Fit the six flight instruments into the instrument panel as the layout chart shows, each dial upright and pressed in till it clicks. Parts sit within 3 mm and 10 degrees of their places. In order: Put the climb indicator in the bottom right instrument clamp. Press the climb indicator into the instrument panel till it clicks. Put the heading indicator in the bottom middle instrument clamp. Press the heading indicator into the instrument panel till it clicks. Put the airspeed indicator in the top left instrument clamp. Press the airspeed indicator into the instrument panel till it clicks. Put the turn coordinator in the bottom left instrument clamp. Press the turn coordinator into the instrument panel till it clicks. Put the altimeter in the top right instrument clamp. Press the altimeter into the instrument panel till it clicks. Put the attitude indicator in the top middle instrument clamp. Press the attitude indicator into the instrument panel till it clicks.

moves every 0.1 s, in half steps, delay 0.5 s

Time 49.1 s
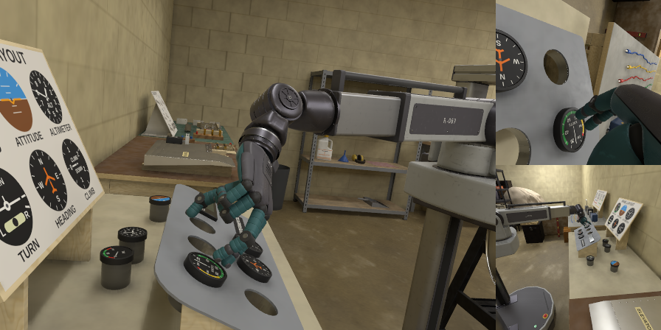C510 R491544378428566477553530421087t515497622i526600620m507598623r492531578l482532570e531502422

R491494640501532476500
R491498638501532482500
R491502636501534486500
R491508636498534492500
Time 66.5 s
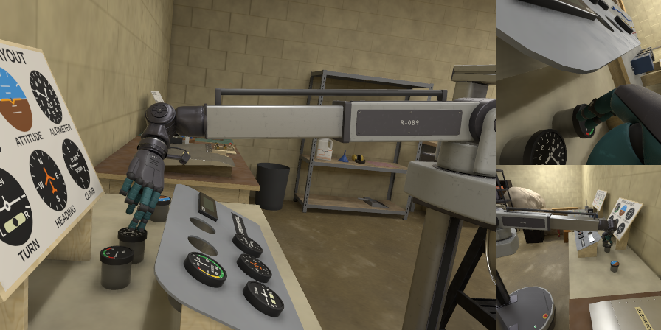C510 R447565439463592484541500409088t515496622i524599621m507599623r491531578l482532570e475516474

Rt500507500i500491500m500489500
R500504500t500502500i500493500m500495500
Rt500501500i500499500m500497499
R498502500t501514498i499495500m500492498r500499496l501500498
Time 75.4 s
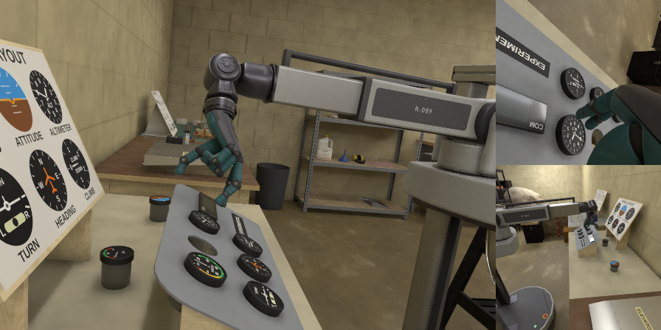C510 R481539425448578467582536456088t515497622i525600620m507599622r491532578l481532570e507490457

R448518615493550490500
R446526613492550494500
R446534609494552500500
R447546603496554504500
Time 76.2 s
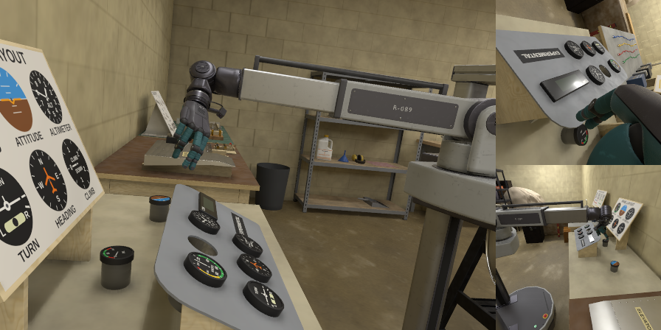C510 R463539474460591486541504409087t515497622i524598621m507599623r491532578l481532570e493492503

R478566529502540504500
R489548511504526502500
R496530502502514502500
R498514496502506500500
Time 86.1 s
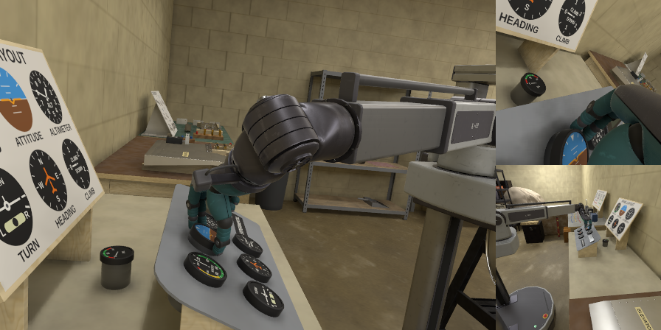C510 R489549388496597523444479580054t515511623i524580623m506581623r492528565l483531556e526506375

R508484498496498492500r500502508l500500507
R517486487492496492500m500501500r500502507l499501509
R523494477490494491500r500501504l499501505
R519504473490496491500r500501503l500501504
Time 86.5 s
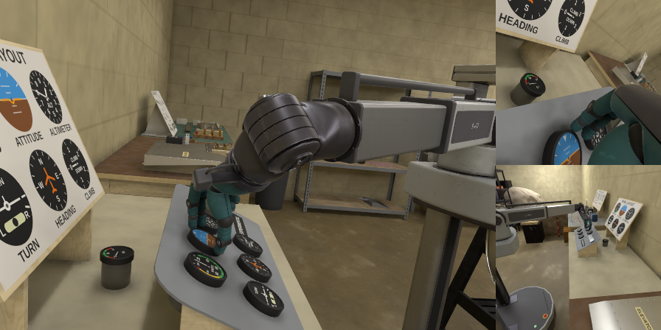C510 R489549388496597523444479580058t514510623i524582623m506583623r492528565l483531556e526506374

R511512477494498494500r499501503
R501518486t500501500l500501502
R494518496l500501502
R494512500
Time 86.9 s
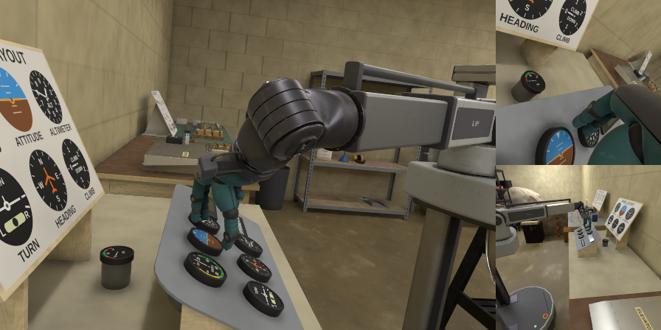C510 R492546387500598520442483580068t515506622i524588623m506589623r492530573l483531564e527502375

Rl500500502
hold
hold
R500502504t500496500i502503499m500504499
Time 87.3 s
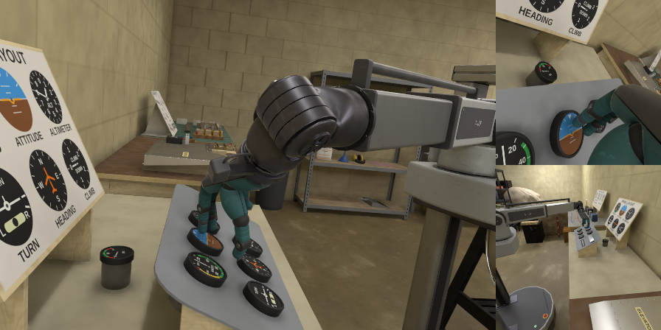C510 R495548382504599516440489579068t515506622i524589623m506589623r491531577l482532568e529502372

R504488504t500492500i502508498m500507499
R512464505t501490500i502512497m500510500
R520438503t501489500i500511497m500511500
R528416503t500490500i499507498m500509500
R530406506m500506500
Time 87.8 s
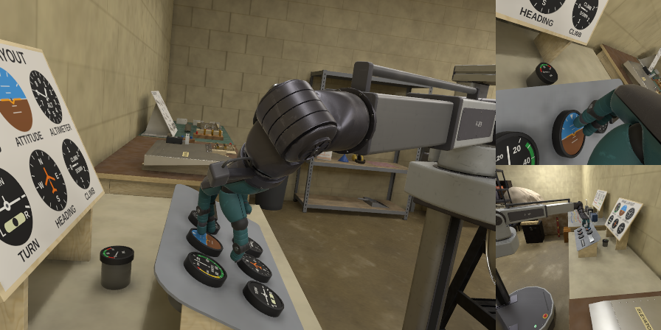C510 R494549381503599517440488579067t515507622i523589623m506589623r491531578l482532570e529503372

R528412507t500497500
R522428505
R514450503
R508470502
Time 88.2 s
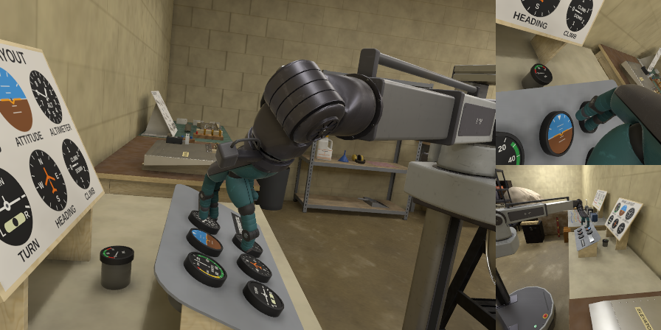C510 R497542382504599516440489579089t515496622i525600620m506599623r491531578l482532570e531496373

R502486502
hold
hold
hold
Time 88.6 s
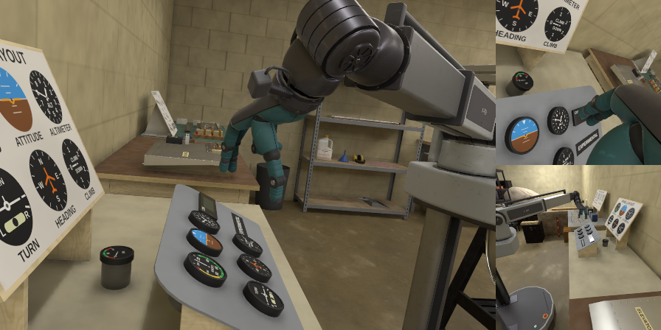C510 R503525383503599516440489579093t515490622i524604619m507605623r491531578l482532570e537480374

hold
hold
hold
hold
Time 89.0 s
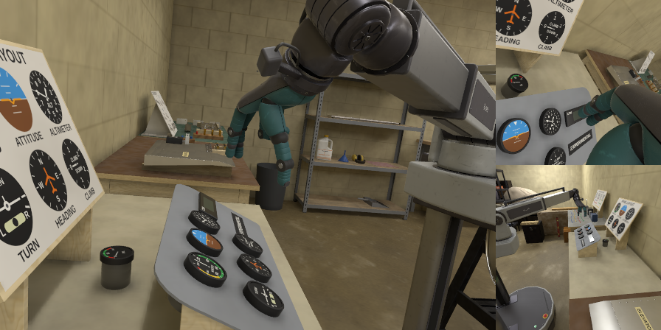C510 R504520383504599516440489579093t515490622i524604619m507605623r491531578l482532570e538477374

hold
hold
hold
hold
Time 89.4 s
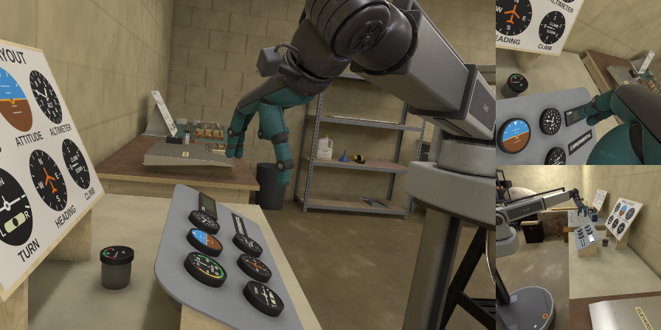C510 R504520383504599516440489579093t515490622i524604619m507605623r491531578l482532570e538477374

hold
hold
hold
hold
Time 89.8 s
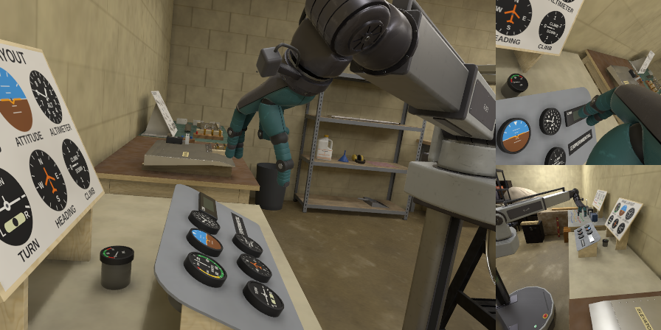C510 R504520383504599516440489579093t515490622i524604619m507605623r491531578l482532570e538477374

done
